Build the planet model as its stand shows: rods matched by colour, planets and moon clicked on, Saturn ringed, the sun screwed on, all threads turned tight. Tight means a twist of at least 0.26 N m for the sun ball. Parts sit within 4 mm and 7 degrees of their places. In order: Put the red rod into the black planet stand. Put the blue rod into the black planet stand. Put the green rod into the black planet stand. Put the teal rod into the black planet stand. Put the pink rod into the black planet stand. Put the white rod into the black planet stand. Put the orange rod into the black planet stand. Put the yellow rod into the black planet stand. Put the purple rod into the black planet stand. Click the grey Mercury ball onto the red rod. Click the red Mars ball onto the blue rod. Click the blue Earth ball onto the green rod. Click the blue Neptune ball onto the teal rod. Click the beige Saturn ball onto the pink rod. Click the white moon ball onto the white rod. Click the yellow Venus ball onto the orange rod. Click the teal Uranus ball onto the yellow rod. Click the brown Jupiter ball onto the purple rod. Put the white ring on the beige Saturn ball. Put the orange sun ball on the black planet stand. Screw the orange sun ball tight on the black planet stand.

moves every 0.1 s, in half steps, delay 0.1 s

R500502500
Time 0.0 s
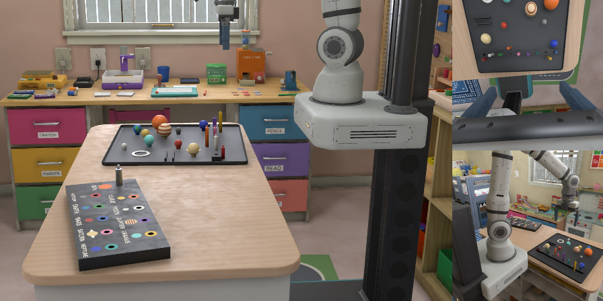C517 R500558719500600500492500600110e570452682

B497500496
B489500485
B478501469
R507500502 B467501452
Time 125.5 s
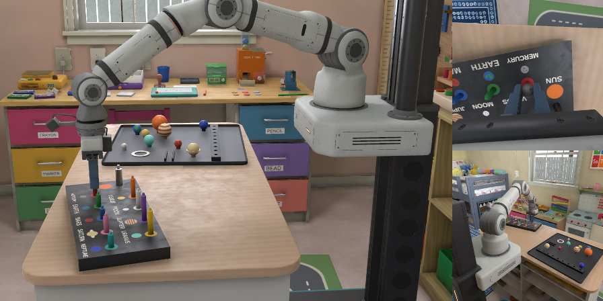C517 R421624581499600499480500598019e495522616

R502544501
hold
hold
R502524501501500498514
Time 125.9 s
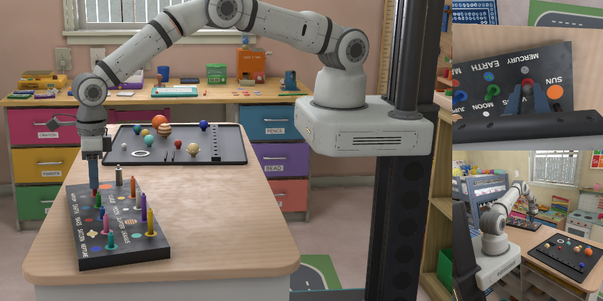C517 R421624581499600499480500598019e495522616

R502506501
R502502501
hold
hold
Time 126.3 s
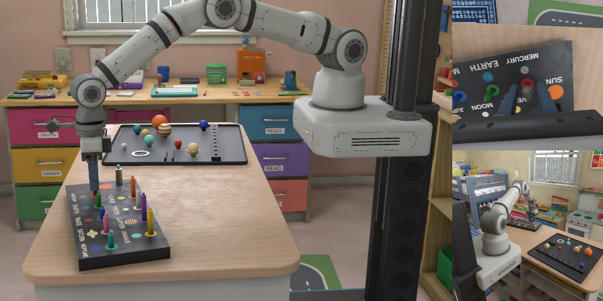C517 R421624581500600500480500598033e495521616

R500500500
R500492500
R502478501
R504460507
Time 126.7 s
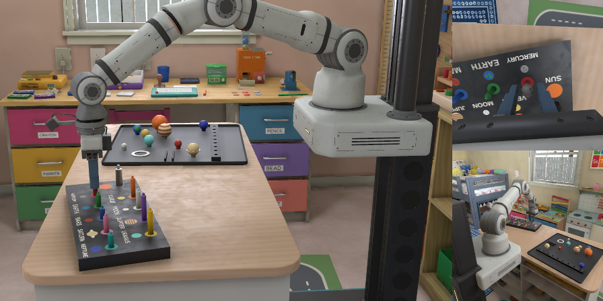C517 R422620581500600500479500598033e495520617

R508450521
R517452547
R526462574500500500508
R533478593
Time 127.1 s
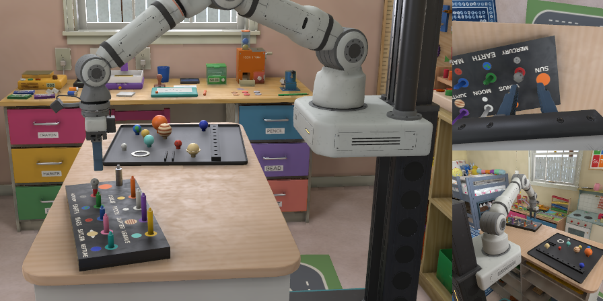C517 R425612591500600500479500598033e499507622

R536492598
R537504602
R537510602
R537512602
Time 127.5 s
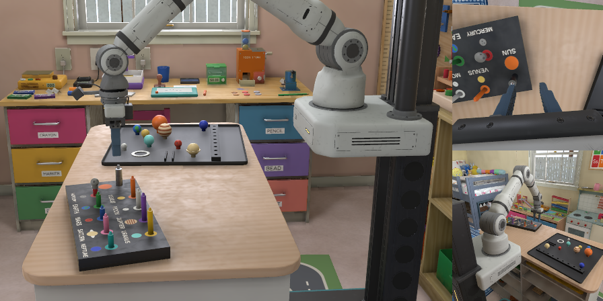C517 R433611612500600500479500598041e502495633

R537512602
R537514602
R537514602
R537512602
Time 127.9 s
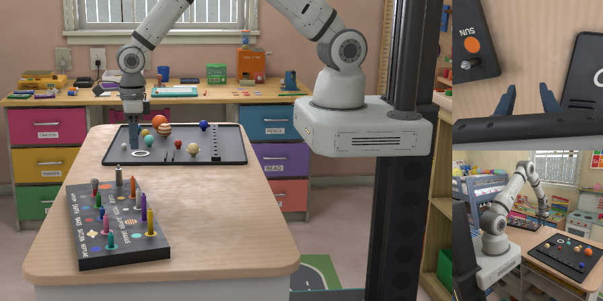C517 R442614636500600500479500598041e504488645

R537512602
R537514602
R537514602
R537514602
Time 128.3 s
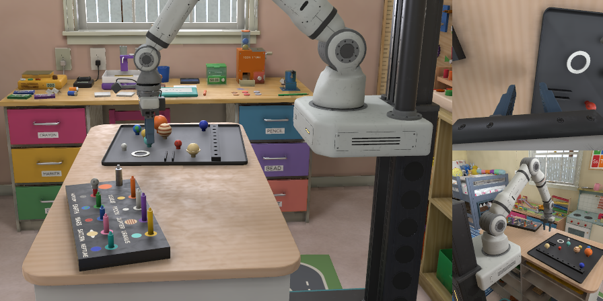C517 R450616658500600500479500598041e506485656

R537514602
R537516602
R537516600
R536518596
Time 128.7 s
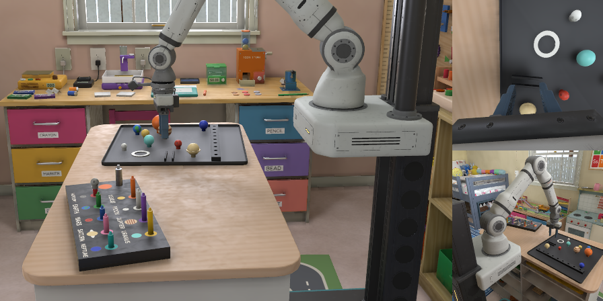C517 R457619677500600500479500598041e508483669

R532522589
R526524574
R521524555
R513522534
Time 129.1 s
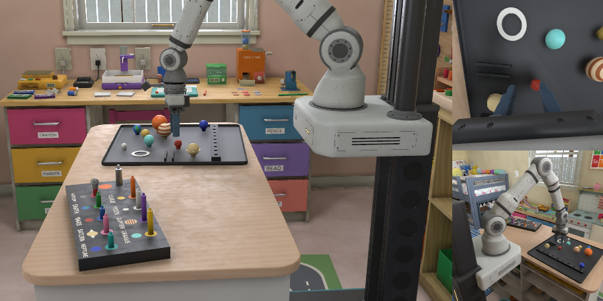C517 R463623693500600500479500598041e508485679

R507518517
R502512506
hold
hold
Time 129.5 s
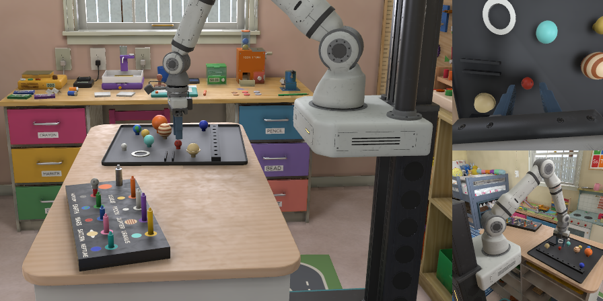C517 R464625695500600500479500598041e507487681

hold
R500512500
R500524500
R500534500
R500536500
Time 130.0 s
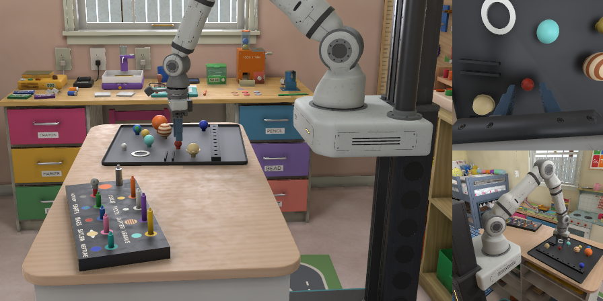C517 R463629695500600500479500598041e505490682

R500528500
R500514500500500500460
R500506500
hold
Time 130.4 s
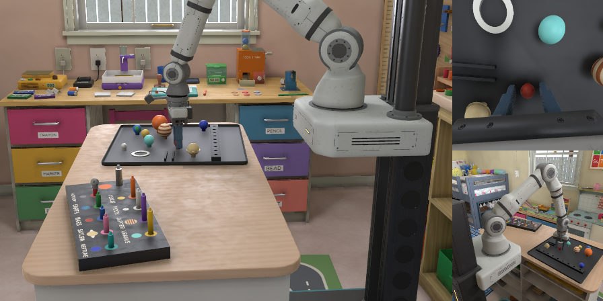C517 R464633695500600500479500598041e503492682

hold
hold
hold
hold
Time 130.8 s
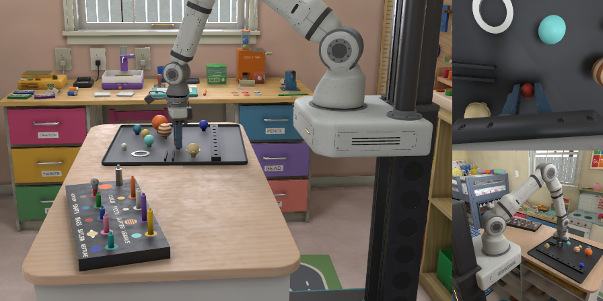C517 R463633695500600500479500598023e503492682

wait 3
R500500500
R500490500
R500478494
R498464476
R492454453
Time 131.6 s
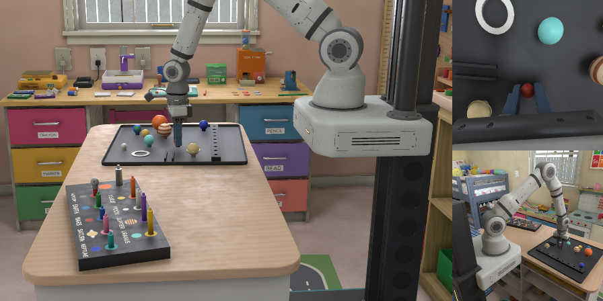C517 R463630694500600500480500598023e505489680

R485456425
R481464406
R478474394
R478480392
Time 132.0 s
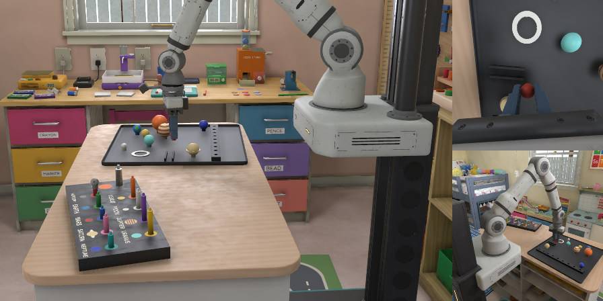C517 R459620674500600501479499598023e508483668

R478486392
R478488392
R477490390
R479490390
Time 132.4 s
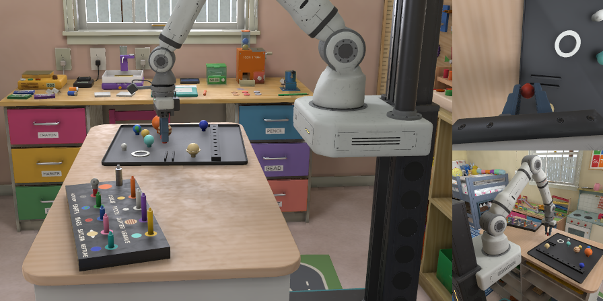C517 R455617654500600501480499598023e507483654

R479492390
R477490390
R477490390
R478490392
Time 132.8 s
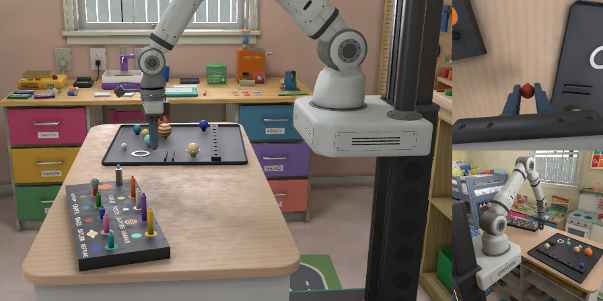C517 R449614628500600500480500598023e507485641

R478490392
R480490392
R479492390
R477490390
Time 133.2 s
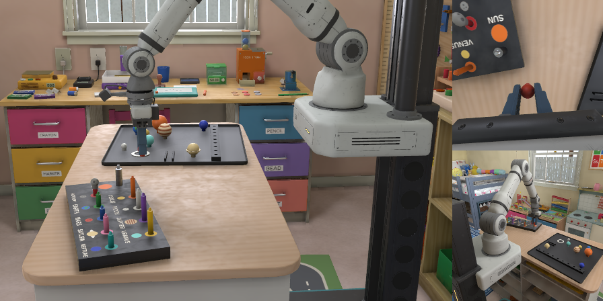C517 R445612607500600500480500598023e507490629

R477490390
R478490392
R478492392
R478492392
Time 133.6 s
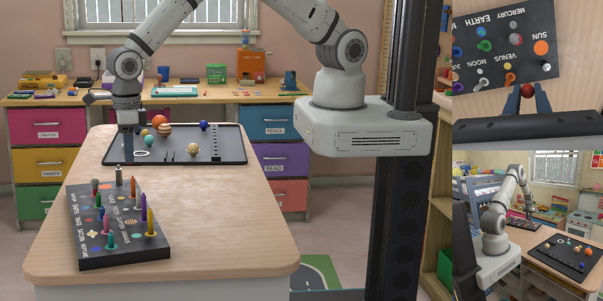C517 R440610584500600500480500598023e506498617

R477496390
R477502390
R479514396
R481524406
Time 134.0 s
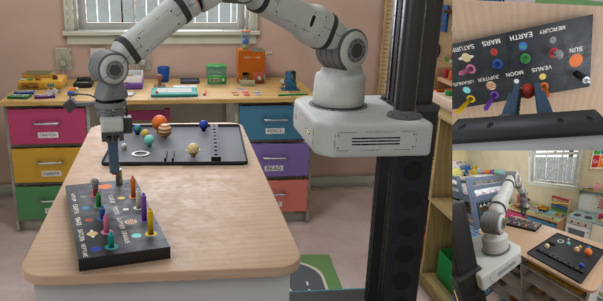C517 R435609558500600501479500598023e505514606

R486536429
R490542455
R494538479
R497526490
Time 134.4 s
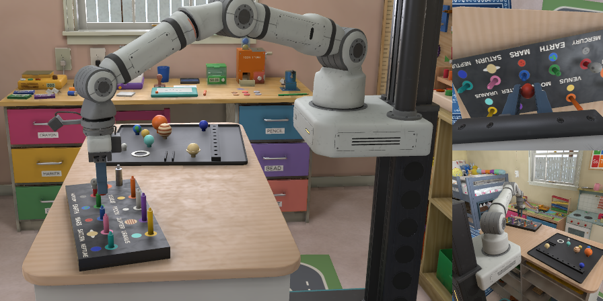C517 R432616548500600500479500598023e503529600

R501514498
hold
hold
hold
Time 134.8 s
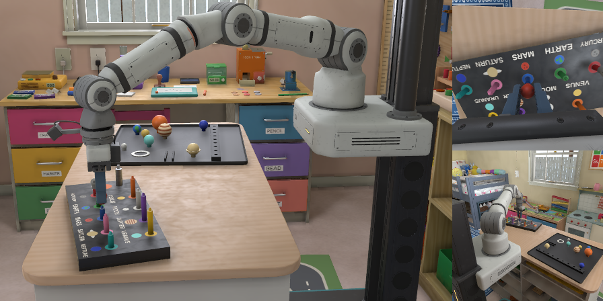C517 R432619547500600500479500598023e503530599

R498504501
R498508501
hold
R500508500
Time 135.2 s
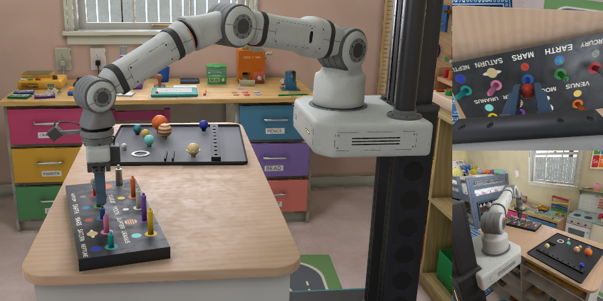C517 R432619547500600500479500598023e503531599

R500510500
R500516500
R501522502
R501528502
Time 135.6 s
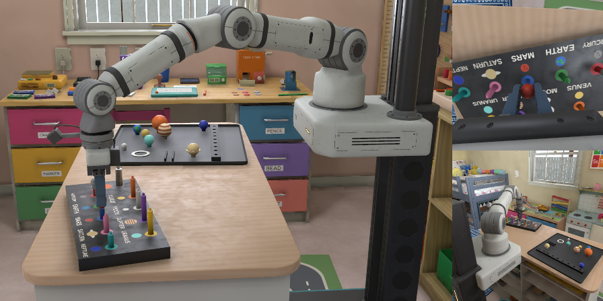C517 R432622547500600500479500598023e502533599

R500534500
R500542500
R502544501
hold
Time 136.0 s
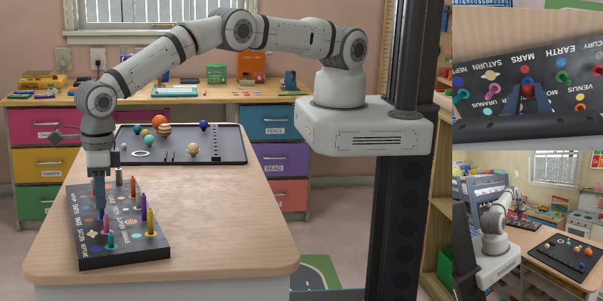C517 R432622547499600499479500598023e502534599

hold
R504524501501500498514
R504506501
R502502501
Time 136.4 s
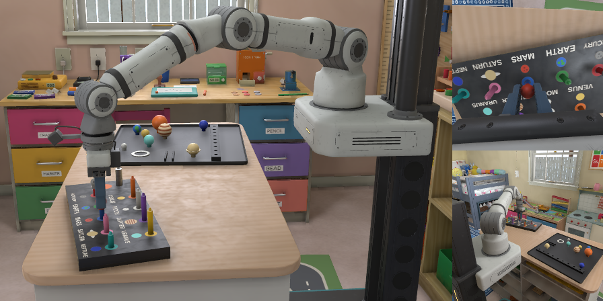C517 R432623547500600500479500598036e502533599

hold
hold
R500500500
R500492500
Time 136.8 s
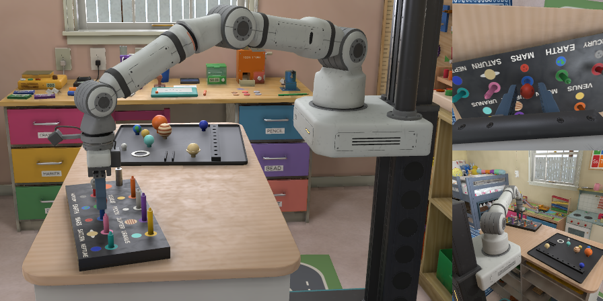C517 R432622547500600500479500598037e502532599

R501478502
R500464508
R499456521
R499456550
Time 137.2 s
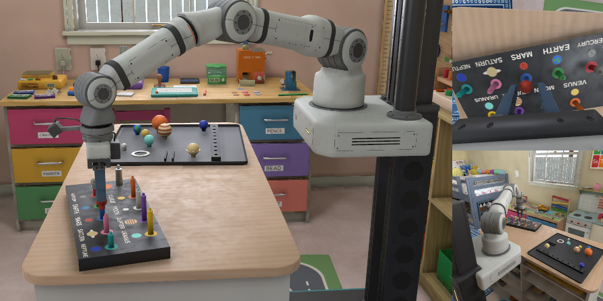C517 R432613550500600500479500598037e503526601

R498466577500500500510
R496478596
R496490604
R495498609
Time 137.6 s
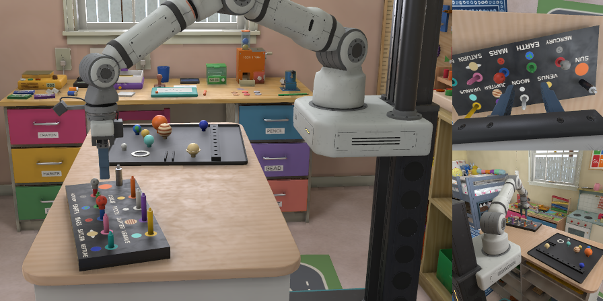C517 R432609568499600499479500598047e503510611

R495504609
R495506609
R495506609
R495506609
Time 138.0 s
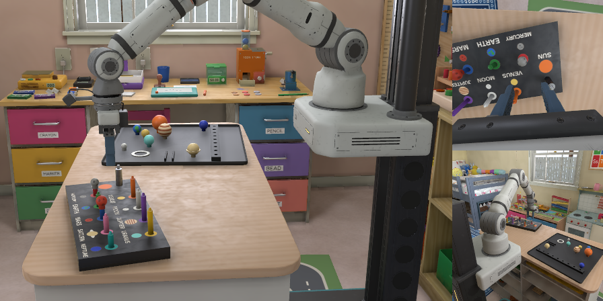C517 R431610594499600499479501598047e502501623

R495508609
R495506607
R495506609
R495506609
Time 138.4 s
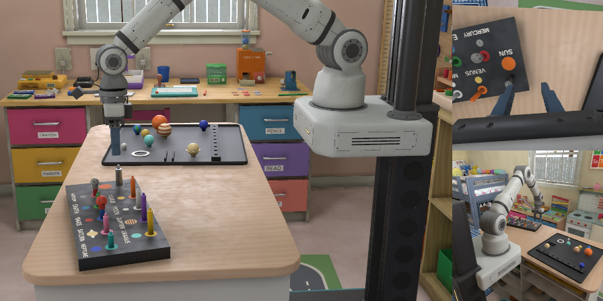C517 R430611614499600499479501598047e501496635

R497508608
R495506607
R495506607
R495506607
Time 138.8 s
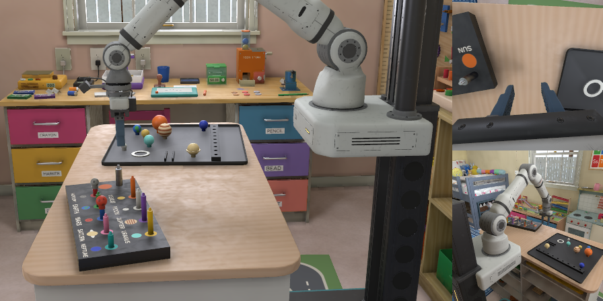C517 R429612637499600499479501598047e499494647

R497508608
R497508608
R495508609
R495506607
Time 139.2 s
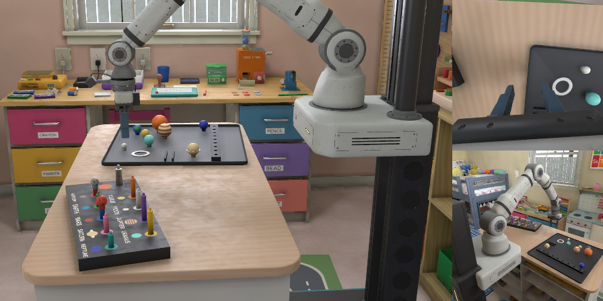C517 R428613660500600499479500598047e498494659

R495506607
R495506609
R495508609
R495506609
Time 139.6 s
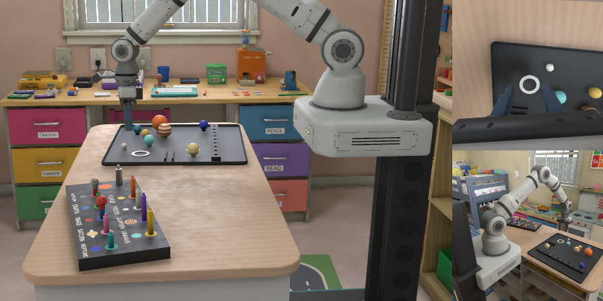C517 R427614686500600499479501598047e498496672

R497508606
R495508607
R495508609
R495510609
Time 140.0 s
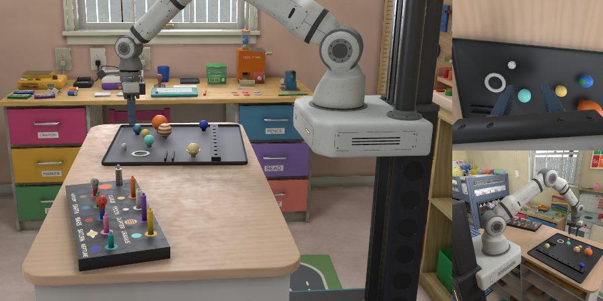C517 R427615709500600499479500598047e497501684

R495512607
R495516600
R497522592
R499528575
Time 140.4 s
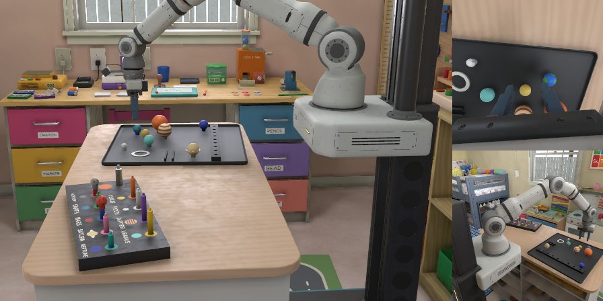C517 R426619730500600499479500598047e497510696

R498530554
R497526530
R499522513
hold
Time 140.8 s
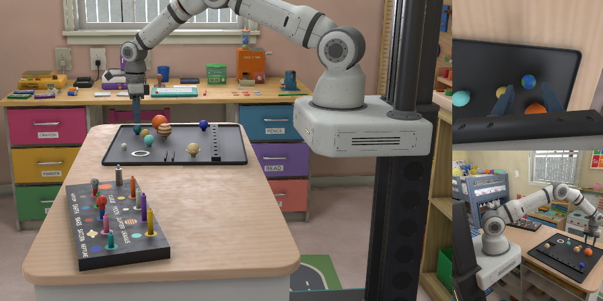C517 R426623735500600500479500598047e496516700

R500506500
hold
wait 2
R500514500
R500526500
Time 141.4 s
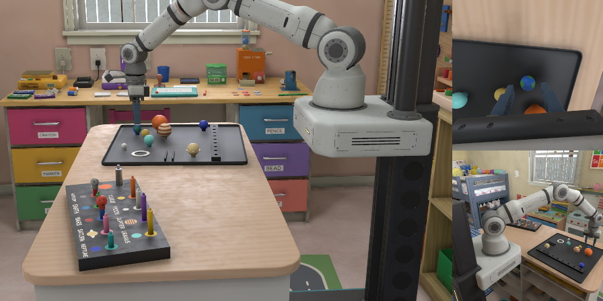C517 R426626735500600500479500598047e496517700

R500536500
R500536500
R502530499
R500518500500500500460
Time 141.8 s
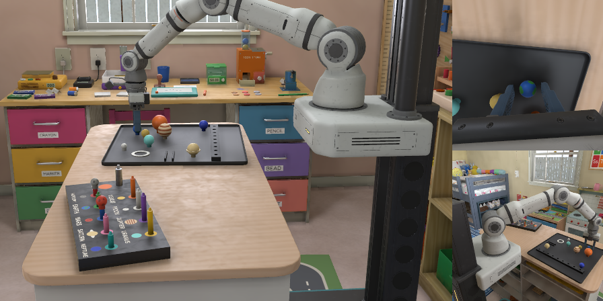C517 R426632735500600500479500598047e494522701

R500508500500500500460
R500504500500500500460
R500502500500500500460
R500500500500500500465
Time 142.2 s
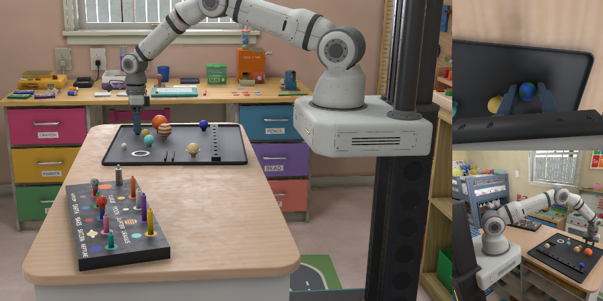C517 R425632735500600500479500598029e494522701

hold
hold
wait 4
R502492499
R501478496
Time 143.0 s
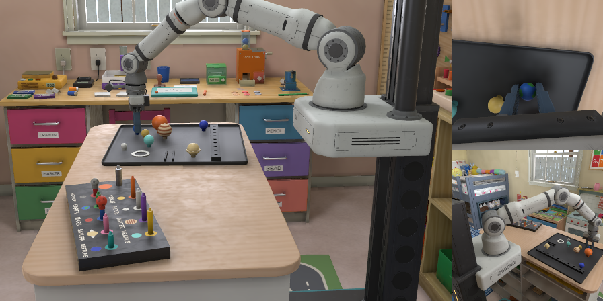C517 R426632735500600500479500598028e494522701

R501462479
R500454454
R502456427
R502466406
